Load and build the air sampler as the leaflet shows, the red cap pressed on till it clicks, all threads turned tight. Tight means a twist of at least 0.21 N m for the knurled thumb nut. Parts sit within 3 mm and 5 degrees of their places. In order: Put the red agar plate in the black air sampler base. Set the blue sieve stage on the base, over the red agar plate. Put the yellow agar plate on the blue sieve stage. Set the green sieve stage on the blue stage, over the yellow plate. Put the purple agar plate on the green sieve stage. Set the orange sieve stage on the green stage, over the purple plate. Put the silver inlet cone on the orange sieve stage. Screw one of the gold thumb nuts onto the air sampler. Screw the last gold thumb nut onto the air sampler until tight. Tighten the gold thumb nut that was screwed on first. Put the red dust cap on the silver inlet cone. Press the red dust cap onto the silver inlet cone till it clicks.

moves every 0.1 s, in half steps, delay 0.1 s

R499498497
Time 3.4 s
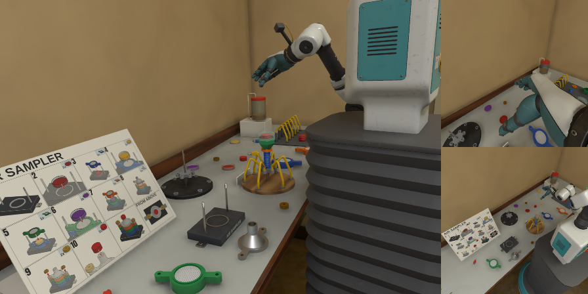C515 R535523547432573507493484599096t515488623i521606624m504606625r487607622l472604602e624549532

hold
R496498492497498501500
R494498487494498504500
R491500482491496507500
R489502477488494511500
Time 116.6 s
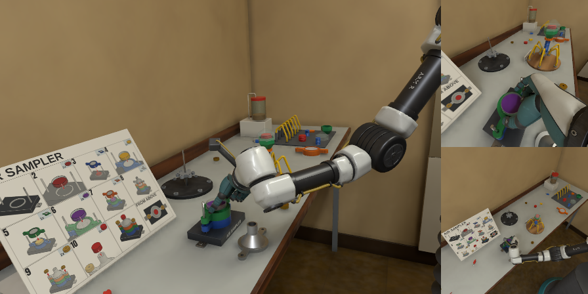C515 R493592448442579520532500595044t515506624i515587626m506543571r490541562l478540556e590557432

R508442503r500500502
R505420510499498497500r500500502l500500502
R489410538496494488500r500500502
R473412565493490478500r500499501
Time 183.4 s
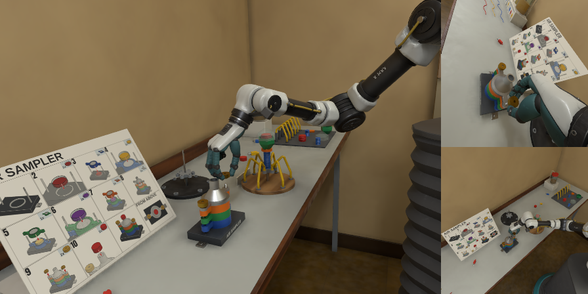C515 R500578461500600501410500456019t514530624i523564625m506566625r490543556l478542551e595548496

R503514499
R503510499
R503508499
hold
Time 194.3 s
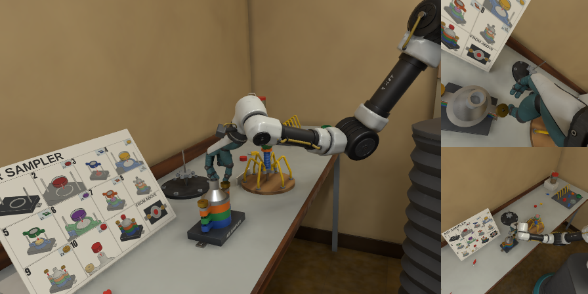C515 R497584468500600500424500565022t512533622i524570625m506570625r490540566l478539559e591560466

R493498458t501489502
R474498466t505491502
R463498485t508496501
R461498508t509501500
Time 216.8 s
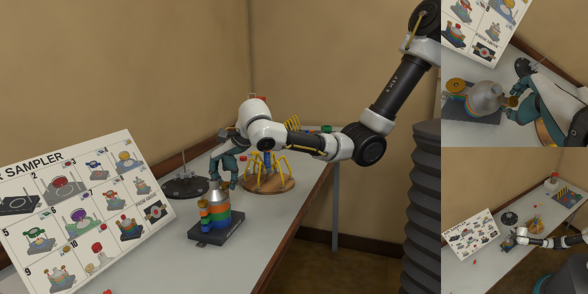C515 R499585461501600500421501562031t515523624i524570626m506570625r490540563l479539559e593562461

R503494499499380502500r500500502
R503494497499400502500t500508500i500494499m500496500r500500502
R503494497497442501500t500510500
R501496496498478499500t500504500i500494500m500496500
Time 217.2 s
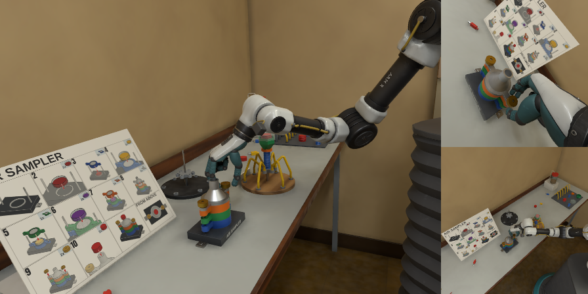C515 R499585462500600501401500486029t515525624i524569626m506569625r490540565l479540559e598556485

R501496496t500498500i500502500m500496500
Rt501500500i499500500m500501500
Rt502511497i499496498m500497498r500500499l500500499
Rt503522493i499489497m500491496r500500497l500500497
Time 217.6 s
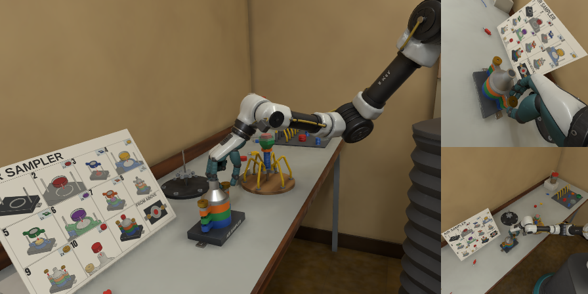C515 R499585461500600500403500477024t515528624i524567625m506566625r490540566l479540559e598554488

Rt502517495i499492498m500492497
R501496498500512500500t502516495i499492498r500500497
R501496498500544500500t502519494i498490497m499491497r500500497l501500498
R501496498500572500500t502521493m499490497l501501498
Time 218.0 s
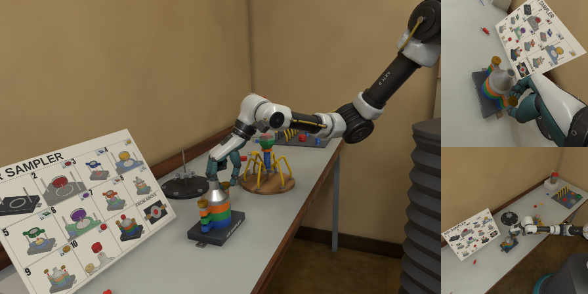C515 R499585462500600500402500482020t514530624i524565625m506565624r490540562l479540556e598555488

R501496496502586501500t504523492i498489497m499490496r500500497l501501498
R501496498502576501500t507526491i498488497m500488495r500500497l500500498
R503496499502546501500t510529489i498488496m500485494l500500498
Rt510529488i498488496m500483493r500501497l500500498
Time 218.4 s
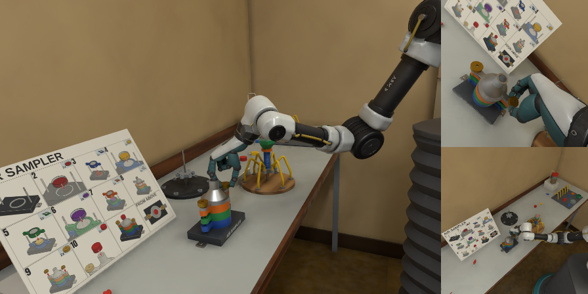C515 R499585461500600499406500533018t511531623i524562625m506567625r490540559l479540554e597562472

Ri498489496l500501498
hold
R503496503503502499500
R503498503501532498500t510529488m498482492r499501499l500501499
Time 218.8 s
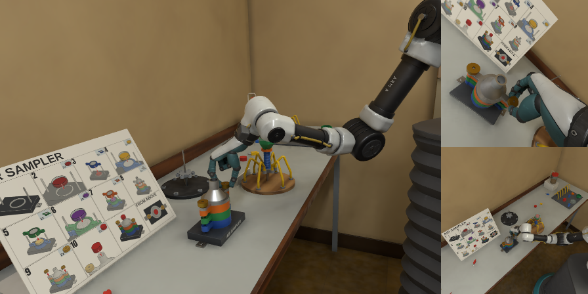C515 R499585461500600500407500537017t511532623i524562625m508567625r490541557l479541552e597562469

R503498503500566500500
R505496504502564501500
Rt512528488i497491496r500502500
hold
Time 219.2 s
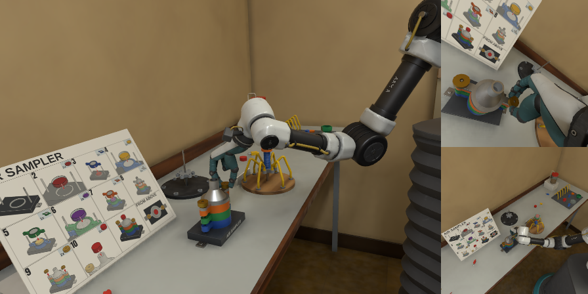C515 R499585460499600500424500565017t509532623i525560624m507568625r490542556l478542551e593563460

R506496506501504498500t515527489m498481492r500501500
Rt516528488i497490496
hold
R506496506501516498500
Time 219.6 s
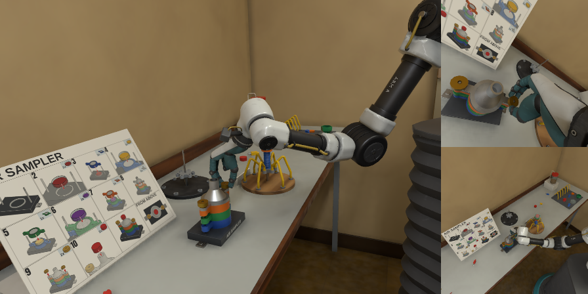C515 R499585461500600500425500566017t510532623i525562624m506566625r490543556l478542551e593562459

R507498505501552498500t515529487i496488496
R507498505503570499500
R507496505503550499500
R504496499500520500500t516529487i497484494m499485493
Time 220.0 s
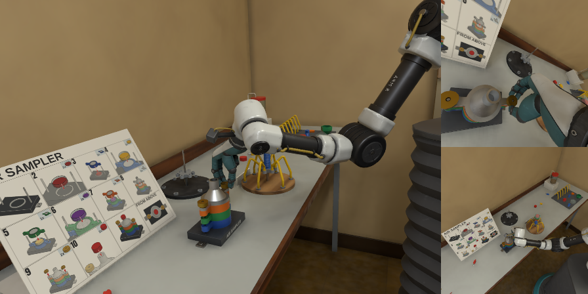C515 R499585461500600500449500586017t512532623i524565625m505563624r490543556l478542551e589561453

Ri496482494m500491496
Rt515528488i496482493
Rt512523491i496484494m501494497
Rt506510497i499493498m500497499
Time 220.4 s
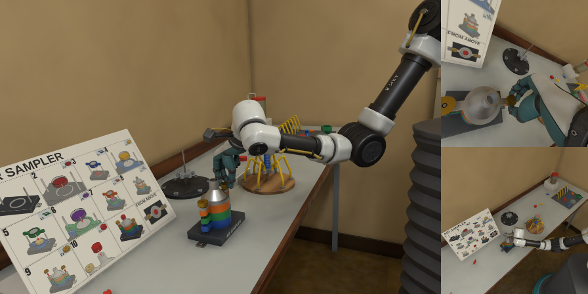C515 R500585462500600500452500588016t513532623i525566625m505561623r490543556l478542551e588560452

Rt500499500i501500500m499500500
Rt500497500i500503500m499502500
Rt500496500i500505500m500504500
Rt502493501i499505500m501507501r500498503l500499503
Rt503493501i499503500m501509501r500497504
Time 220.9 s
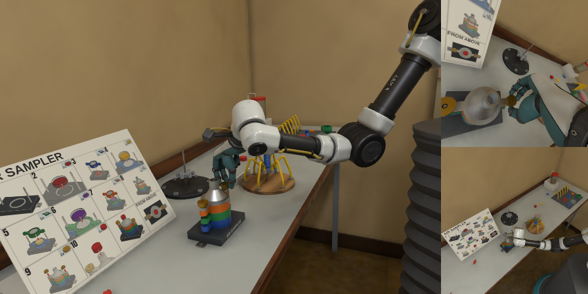C515 R500585461500600500452500588022t512529623i525569625m504563624r490543556l478542551e588560451

Rt502496501i499499500m502508502r500498507l501498506
R503498499500498500500i499498500m501503501l500499503
R500498500500468500500t501500500m501499500r500500504l500500503
R500498500500428500500r500500502l500500502
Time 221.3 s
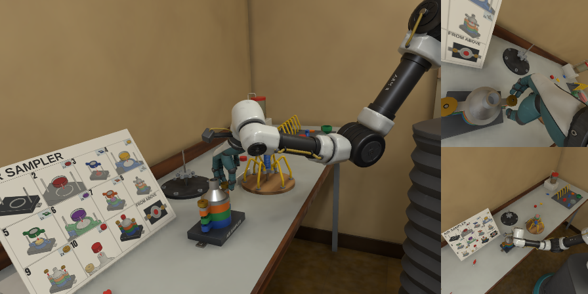C515 R499585461500600500452500588033t514523625i524571625m506572625r490540562l478540556e588560451

R502496501500402500500m500498500r500500502
R502494501499394502500r500500502
R502494501499392502500l500500501
R503494499499392502500
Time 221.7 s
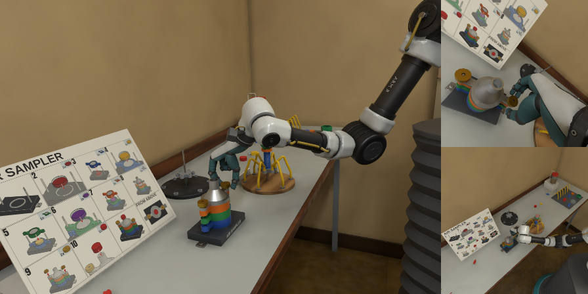C515 R499585461501600500412501548031t515523624i524570625m506570625r490540565l478540558e595562465

R501496496499396502500
R501496498500402500500t500504500i500496500m500496500l501499501
R501494498498432499500t500505500i500495500m500495500
R503494499497468501500t500505500i500499500m500495500
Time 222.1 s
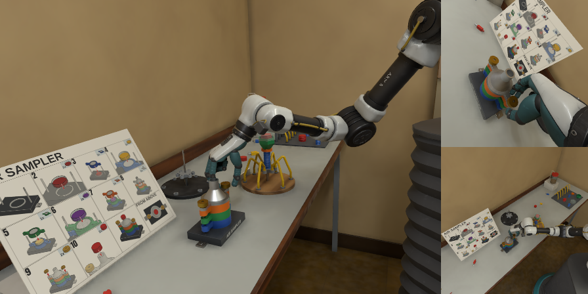C515 R499585462500600501402500479031t515524624i524570626m506569625r490540566l478540559e598555487

Rt500505500m500495500
Rt500502500i500495499m500499500
Rt501511497i500490498m500496498r500500499l500500499
Rt502522492i499486496m500490495r500500497l500500497
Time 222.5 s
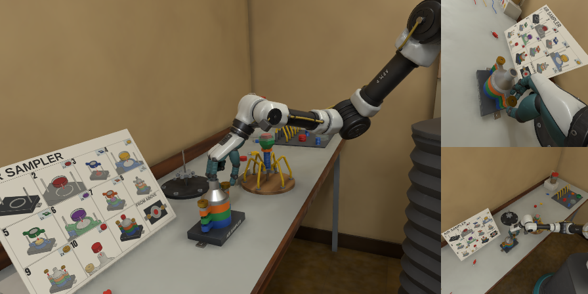C515 R499585462499600500406499465024t515528625i523570626m506564626r490540566l479539559e597552492

Rt504530487i498484495m500484492l501500497
R501496496498502499500r500500497
R501496496500528500500t503529488i498484495m499484493r500500497l501501498
R502496494501560498500m499484493l501500498
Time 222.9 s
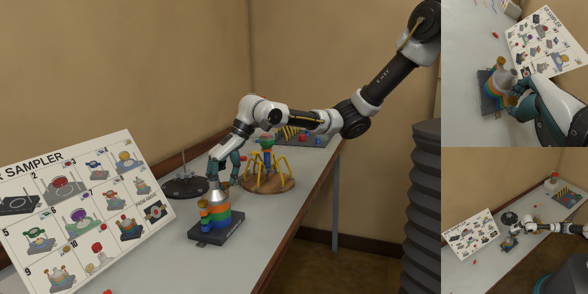C515 R499585462500600500406500466018t515531624i524565625m506564625r490540563l479539557e597552492

R502496494501582498500r500500497l500500498
R501496496500588500500t507529488i497486495r500500497l500500498
R501496498500564500500
R503496499502532501500t514528489i497488496r500501497l500501498
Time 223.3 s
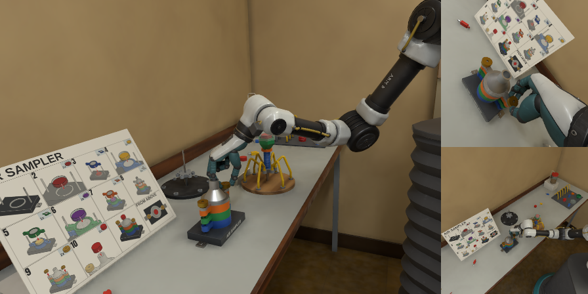C515 R499585461500600500401500511016t507532623i525563625m505564625r490540560l479539554e598560478

hold
Rt518527490
Rt518526490r500501499l500501499
R503496499500516500500t518526490i497489496
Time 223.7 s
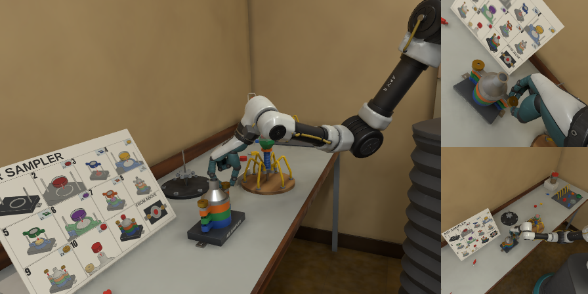C515 R499585461500600500403500524016t506532623i524562624m506564625r490541557l479540552e598561473

R501496496500552500500t518525490m500485493l500501499
R500496494500570500500t518525490r499501499
R499494489500550500500t518525490m500489495
hold
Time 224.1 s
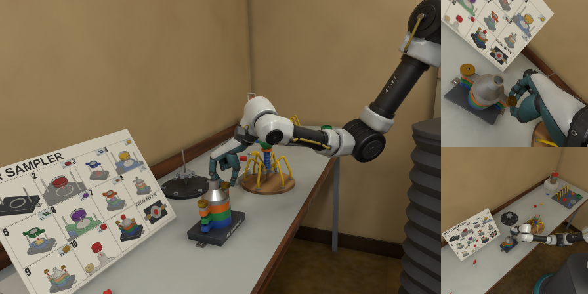C515 R499585462500600501413500549015t508533623i524564625m506561624r490542557l478542551e595563465

R498494487t520525490i498485495r500501499
hold
R496494486497502501500
R494494485497526501500
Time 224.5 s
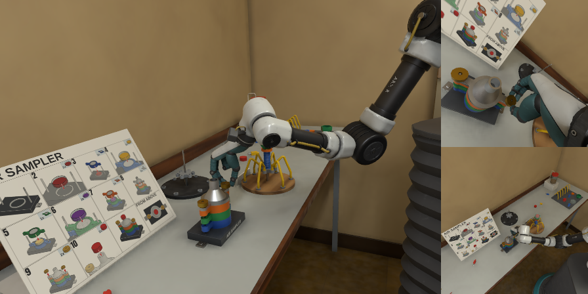C515 R499585462500600501417500556013t509534623i524565625m506560623r490543556l478542551e595563462

R493496485497562501500t519523491m499492497
R491494484499566502500
R489494482499540502500t509519493i498488496
Rt510519494i498486497m501493498
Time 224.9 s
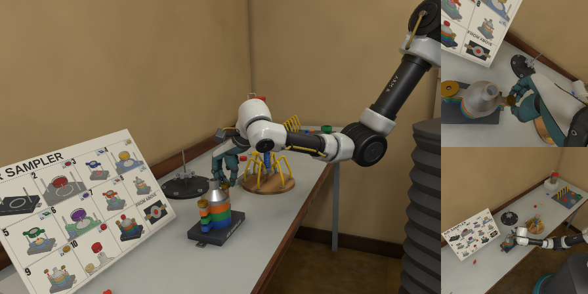C515 R500585462501600501438500578010t507536622i524564625m505557623r490543556l478542551e590562455

Rt511516495i498487497m501494498
Rt512514496m501494498
Rt512511497i497489497m500495498
Rt511507499i498493498m500498500r500500502l500500501
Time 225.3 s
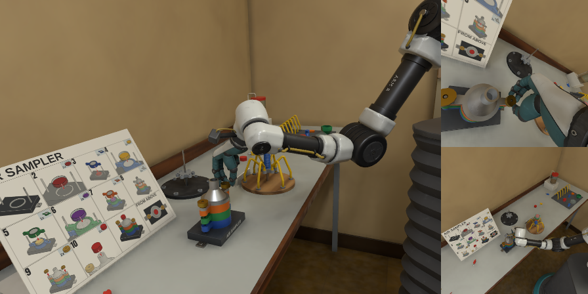C515 R500585462500600501442499582008t504538621i525564626m506558623r490543556l478542551e589561453

Rt509496501i499500499m501506501r500498506l501497503
Rt510487502i500506499m501513501r500496507l501498505
Rt510485502i500507499m501513501r500498507l501498507
Rt509487502i499506500m501511501
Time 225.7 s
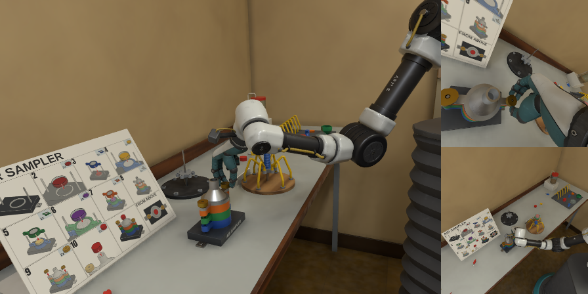C515 R499585461500600501442499582023t511529623i525568625m506567625r490540562l479539555e589561453

Rt504494501m501506500r500501503
Rt501499500i499501500m500502500l500500502
Rt499501500m500499500
R504486501m500497500r500500501
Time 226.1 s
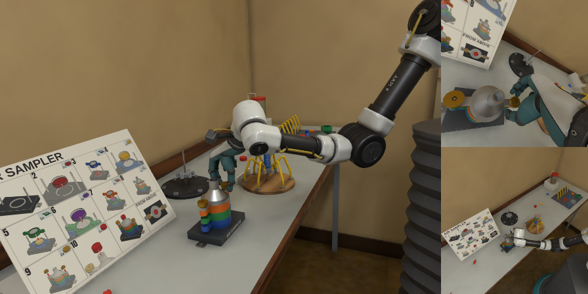C515 R498585460500600500442500582037t516521624i524572625m507574625r490540565l479539559e588561452

R503472499m500498500
R501448498
R503430499500498500500
R501432496500486500500
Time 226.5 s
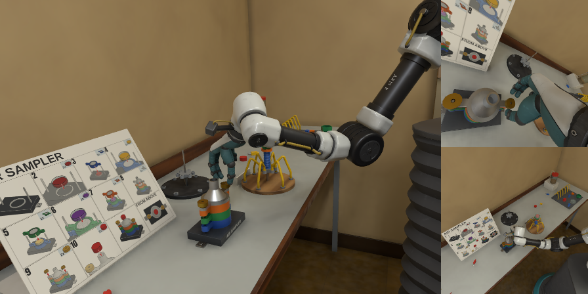C515 R498578460500600500442500581036t515521624i524572625m507572625r490540566l479539560e587560452

R500450494500474500500
R499468491500464500500
R499476491500460500500
R497480490500460500500
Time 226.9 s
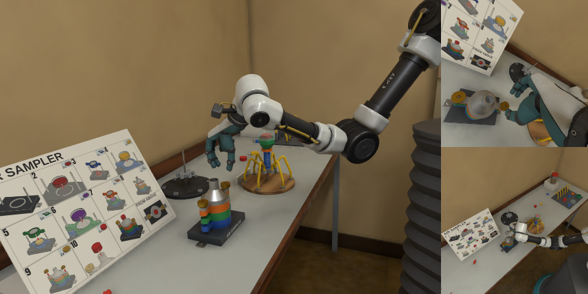C515 R497570459500600500428500569036t515521624i524572625m507572625r490540566l479539560e585559455

R497480490500460500500
R498482489500460500500
R498482489500460500500
R496484486500460500500
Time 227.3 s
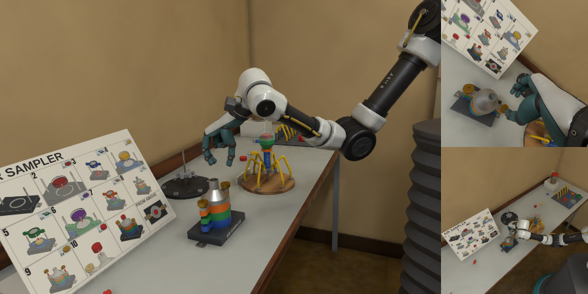C515 R496567458500600500412500547036t515521624i524572625m507572625r490540566l479539560e586558460

R494486485499458502500
R495488484499458502500
R494490481500458500500
R492492480498460499500
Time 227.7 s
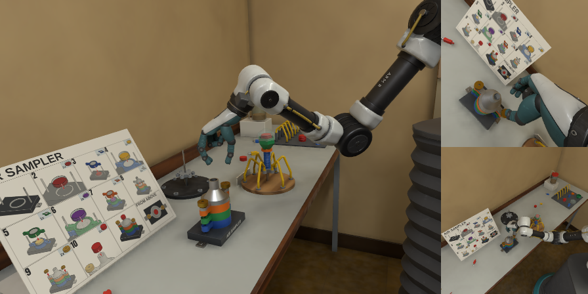C515 R495565455500600501402500519036t515521624i524572625m507572625r490540566l479539560e586557466

R491494478498460499500
R491496478499460502500
R491496476499460502500
R491496476500460500500
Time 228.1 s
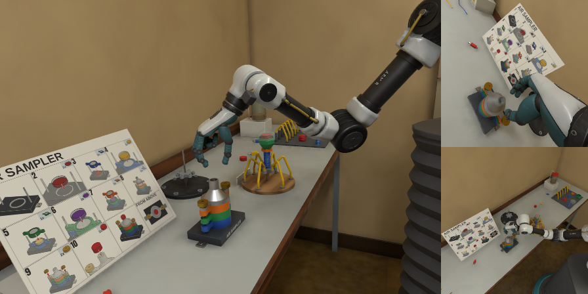C515 R493564451500600500400500492036t515521624i524572625m507572625r490540566l479539560e585555470

R490494475500460500500
R490496475500460500500
R490498475500460500500
R491496476499458502500
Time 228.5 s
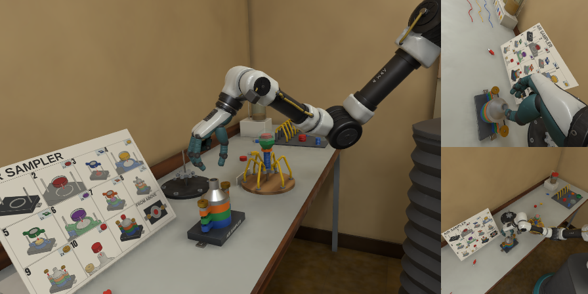C515 R490564446500600501407500464036t515521624i524572625m507572625r490540566l479539560e582553471

R491496476497458501500
R491496478498460499500
R491498478500460500500
R493500478500460500500
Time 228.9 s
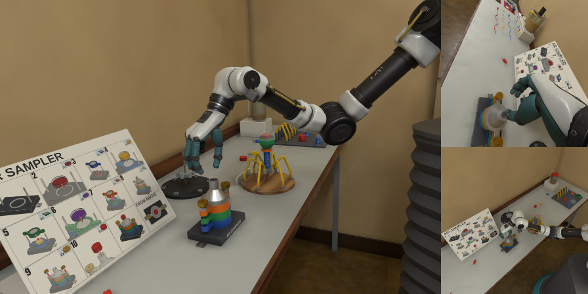C515 R488564442500600500420500439036t515521624i524572625m507572625r490540566l479539560e578549470

R494500481500460500500
R495502484500460500500
R494504485499458502500
R494506485499460502500
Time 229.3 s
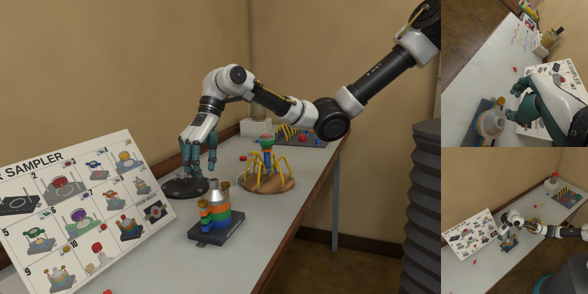C515 R486565438500600500440500420036t515521624i524572625m507572625r490540566l479539560e572546468

R496508486500460500500
R498510487500460500500
R499512489500458500500
R499512491500460500500
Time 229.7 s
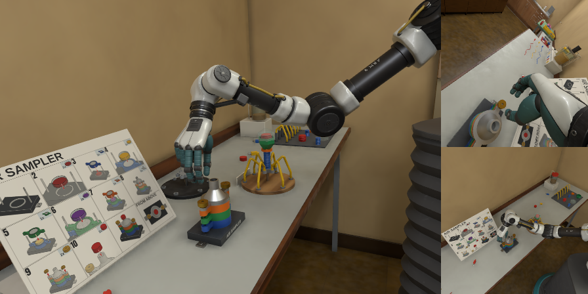C515 R485568436500600500465500406036t515521624i524572625m507572625r490540566l479539560e567541464

R497512490500460500500
R499522491500470500500
R502534494500482500500
R503546499
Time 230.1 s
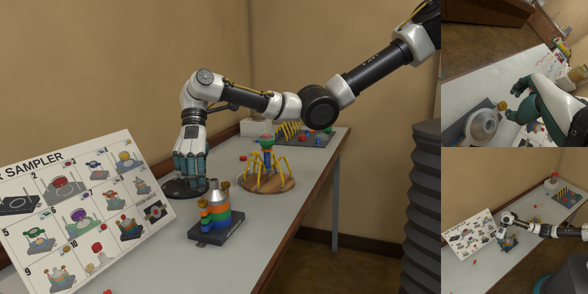C515 R484573434501600500489500401036t515521624i524572625m507572625r490540566l479539560e562535458

R503548499
R504542499
R504532499
R503520499
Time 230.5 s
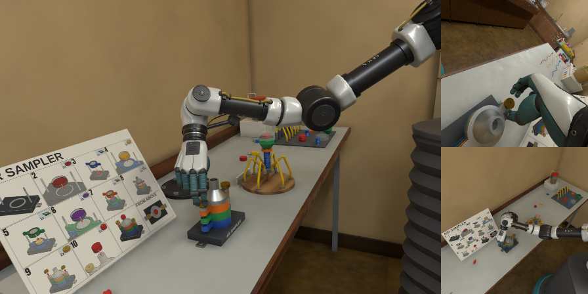C515 R484582434501600500490500400036t515521624i524572625m507572625r490540566l479539560e562535457

R503510499
R503502499
hold
hold
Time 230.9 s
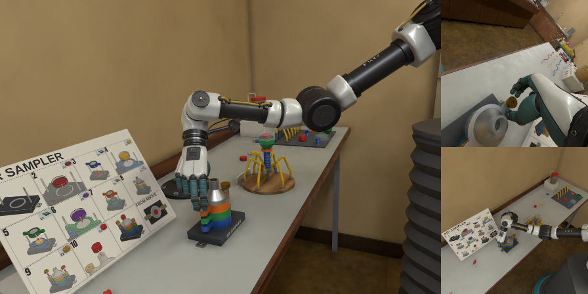C515 R484585434500600500490500401036t515521624i524572625m507572625r490540566l479539560e562535456

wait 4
R504496499
Rt499500500
hold
hold
Rt500510500i500492500m500491500
Rt500512500i500489500m500489500
R504496499t500508500i500492500m500493500
R504498499t501506498i500500499m500499499r500500499l500500499
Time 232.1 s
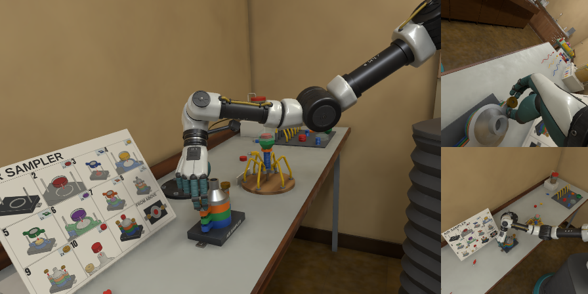C515 R484585434500600500490500401024t515527625i524566625m507565625r490540566l479539560e562536456

Rt502517494i499497498m499495496r500500497l500500498
Rt504528488i498491496m499489494l501500497
R503496497499510502500t504529488i498488496m499487494r500500497
R503496497499540502500t503529488i498487496m499485494r500500497l501501497
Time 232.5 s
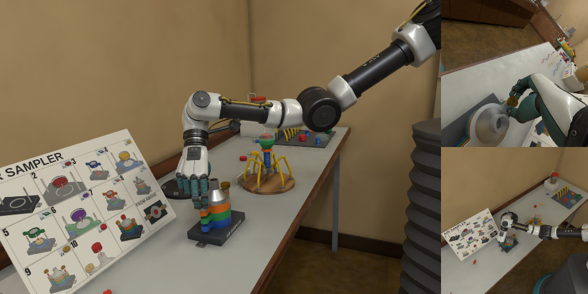C515 R484585435501600500490500401019t515530624i523564624m506565624r490540564l479539558e562536457

R503496497500568500500t503528489r500500497
R503496497500588500500r500500497l501500498
R501496498500600500500r500500497l500500498
R501496498499608502500
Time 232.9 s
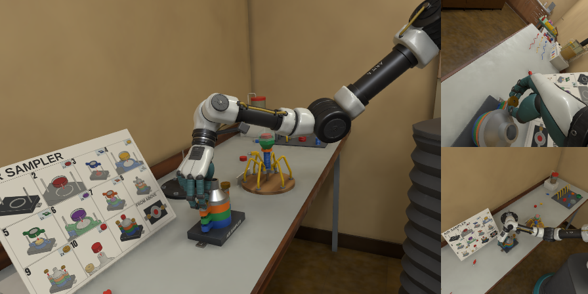C515 R484585434501600500453501412018t511531623i523562624m505565625r490540561l479540555e572546461

R501496498501612503500t510528489r500501497l500500498
R501496498502614501500
R501496496502612501500t511528489m501484493l500501498
R501496496502612501500
